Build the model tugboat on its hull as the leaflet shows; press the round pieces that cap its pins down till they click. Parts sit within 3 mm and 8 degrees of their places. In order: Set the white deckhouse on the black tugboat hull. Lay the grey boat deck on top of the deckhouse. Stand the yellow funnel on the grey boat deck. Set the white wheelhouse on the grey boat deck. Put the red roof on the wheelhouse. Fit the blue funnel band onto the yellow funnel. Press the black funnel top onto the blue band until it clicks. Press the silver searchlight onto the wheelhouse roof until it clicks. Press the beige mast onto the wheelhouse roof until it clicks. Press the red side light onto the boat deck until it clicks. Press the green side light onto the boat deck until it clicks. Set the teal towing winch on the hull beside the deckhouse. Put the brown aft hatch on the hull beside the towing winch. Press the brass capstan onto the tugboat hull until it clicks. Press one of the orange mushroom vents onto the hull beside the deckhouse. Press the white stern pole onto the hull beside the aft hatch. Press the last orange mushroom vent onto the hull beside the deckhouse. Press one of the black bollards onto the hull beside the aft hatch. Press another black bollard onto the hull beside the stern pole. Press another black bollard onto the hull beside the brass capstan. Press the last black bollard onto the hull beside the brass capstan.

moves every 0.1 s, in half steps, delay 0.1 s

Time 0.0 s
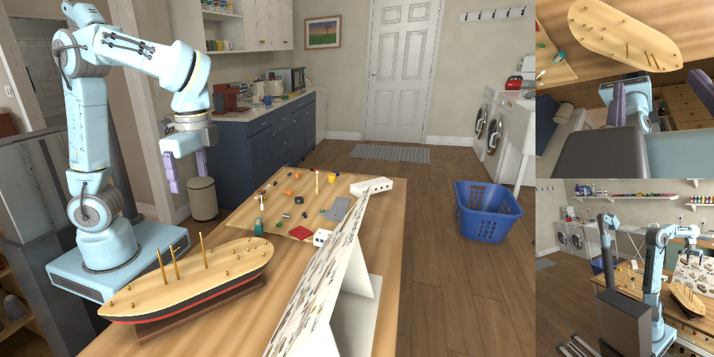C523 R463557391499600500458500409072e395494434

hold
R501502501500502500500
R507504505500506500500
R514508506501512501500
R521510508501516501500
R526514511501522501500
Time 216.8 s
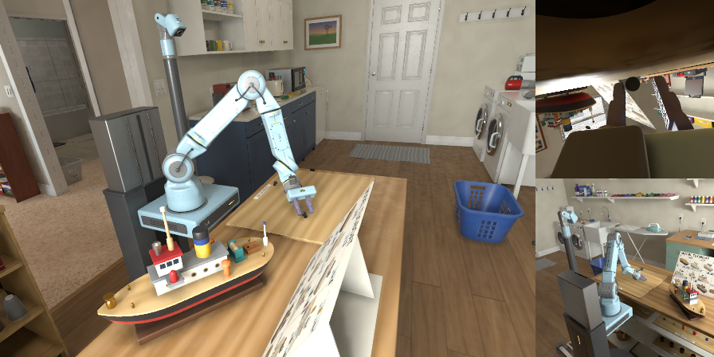C523 R522634479520560422597500525034e485526530

R500502500
R500502500500500500466
hold
hold
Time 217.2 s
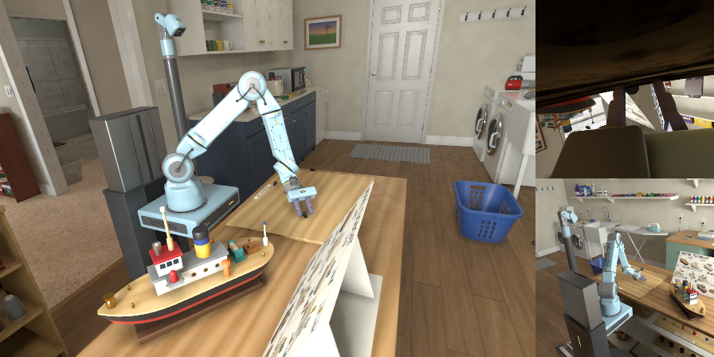C523 R522634479520560422597500525025e486527530

hold
hold
hold
hold
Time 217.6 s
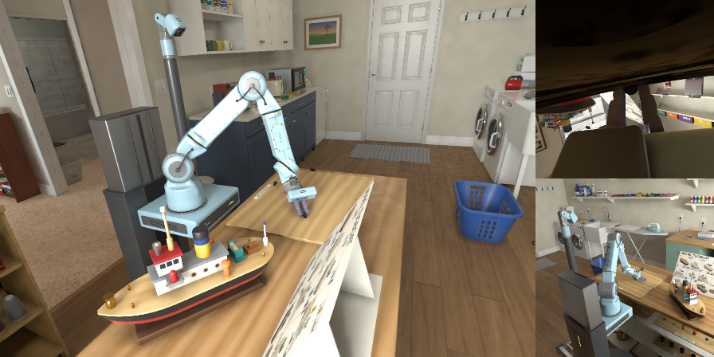C523 R522634479520560422597500525015e486527530

hold
R500490500
R499480499503500500500
R495466491506502500500
R491456481510504502500
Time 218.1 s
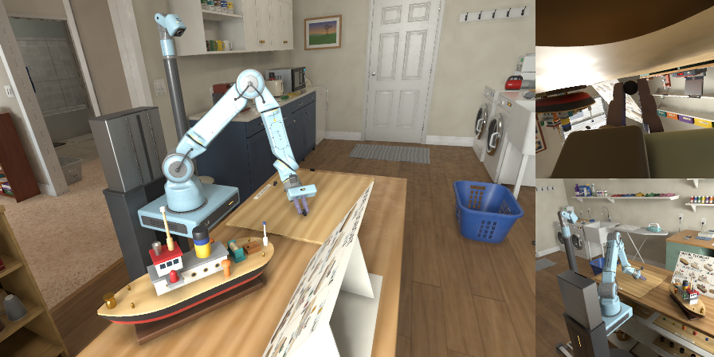C523 R522631478520561423597500525015e484525530

R485446465517508504500
R480440453522512507500
R475436445528514507500
R472438442531514505500
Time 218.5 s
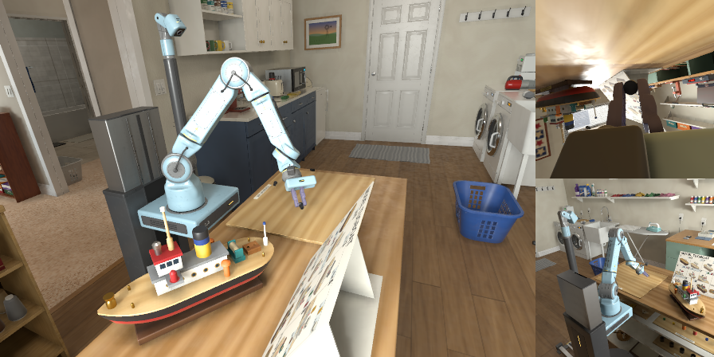C523 R518619470512572431598501518015e474514521

R471442437532516503500
R473448436535516504500
R471454437535514504500
R471458437535514504500
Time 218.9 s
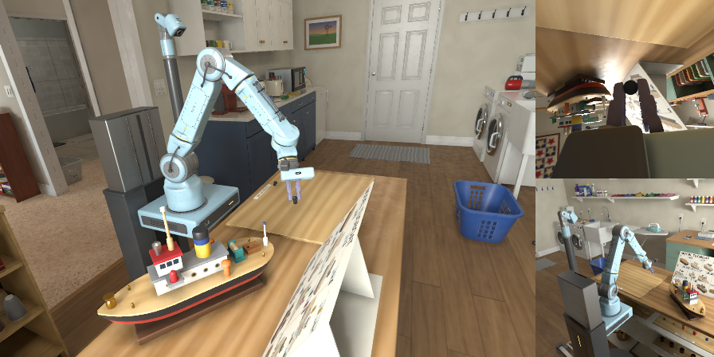C523 R512607457503587450600500506015e459505506

R471462437534516502500
R472466439534516499500
R471468440534514499500
R472472439536514498500
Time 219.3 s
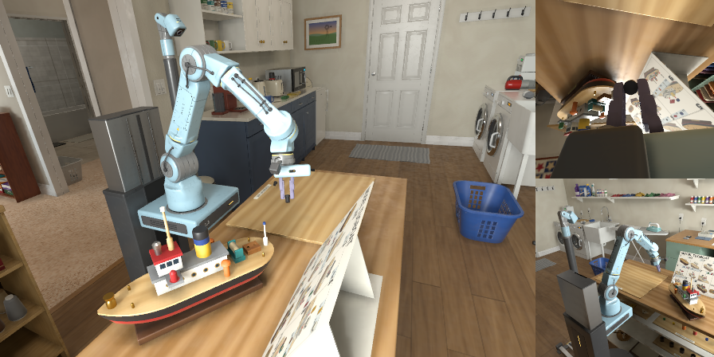C523 R505599444498597474600500494015e449503493

R474476438534516496500
R474476438534516496500
R474480440534514496500
R474484440533514495500
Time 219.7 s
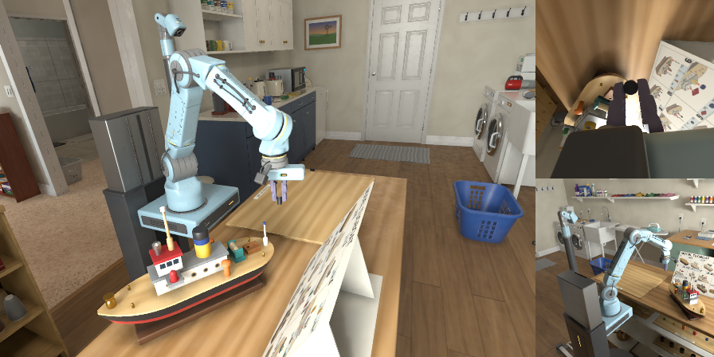C523 R500593430500600500598500482015e444506480

R475488439533516492500
R475490439533516492500
R474496438533516492500
R477502438532516491500
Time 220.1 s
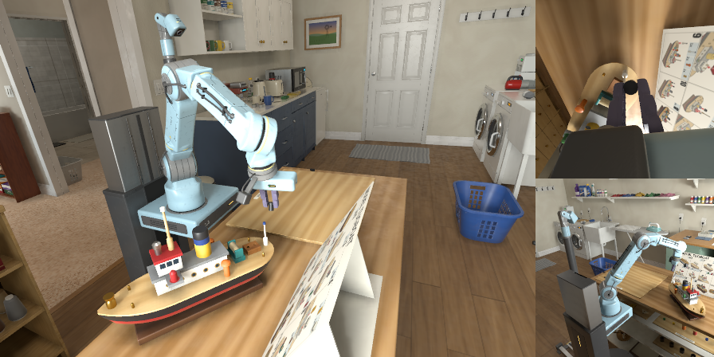C523 R494591417507597525596501471015e442513466

R477512438532516488500
R478524442530514489500
R483546459522510491500
R493564480512506495500
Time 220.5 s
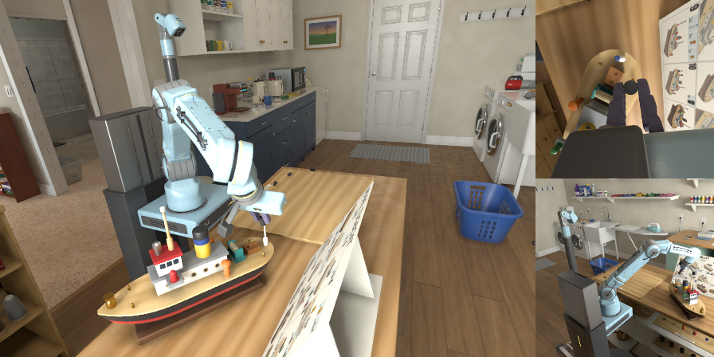C523 R489594404518588544592501460015e438525450

R499564493
R500554497
R500538500
R500524500
